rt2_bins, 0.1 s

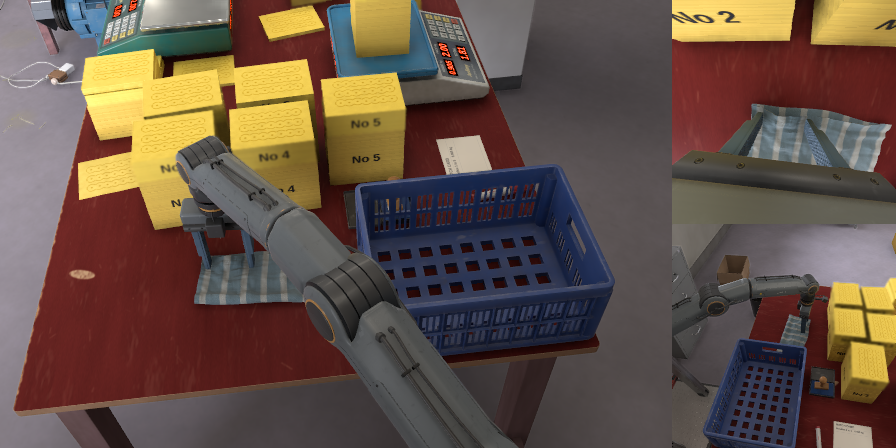R 783 423 14, 1 0 -100, -8 -100 0, 77. Camera -119 242 1082, 67 -3 -74, -10 -99 -5

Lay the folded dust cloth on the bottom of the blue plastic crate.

0 128 129 129 130 129 128 87
